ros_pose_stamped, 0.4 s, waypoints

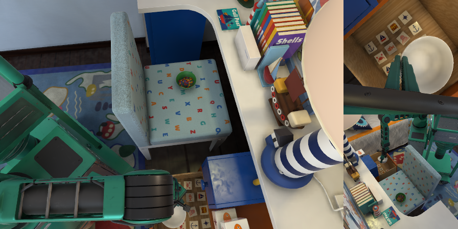R 680 283 375, 26 8 -96, -4 -99 -10, 5. Camera 668 239 1544, -25 31 -92, 79 62 -1
pose: {position: {x: 0.6801, y: 0.2833, z: 0.3754}, orientation: {x: -0.990, y: 0.027, z: -0.129, w: 0.045}}
gripper: {position: 0.0051}

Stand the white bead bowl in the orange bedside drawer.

pose: {position: {x: 0.7111, y: 0.2403, z: 0.2298}, orientation: {x: -0.982, y: 0.088, z: -0.122, w: -0.112}}
gripper: {position: 0.0000}
